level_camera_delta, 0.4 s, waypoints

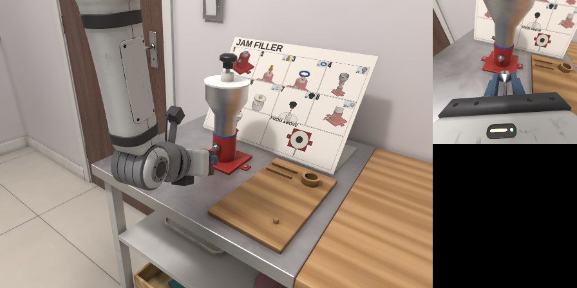R -13 335 587, 43 41 80, 90 -18 -39, 26. Camera 1241, 1 45 89, 100 -3 0

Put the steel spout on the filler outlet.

R481503521526519503474
